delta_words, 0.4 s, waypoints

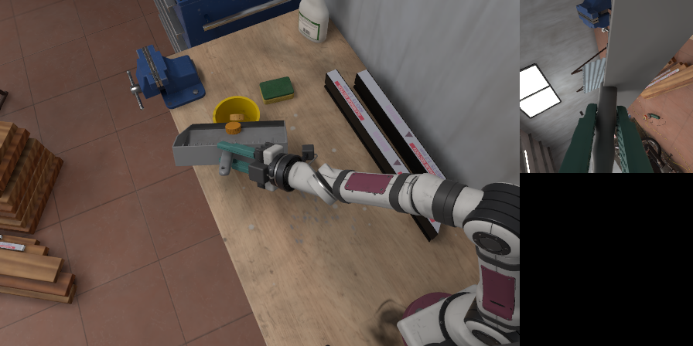R -111 730 409, -80 37 48, 1 80 -60, 22. Camera 1907, -5 89 44, 100 5 0

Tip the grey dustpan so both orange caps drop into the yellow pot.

R up 22 away 23 tipnear 6 close 21
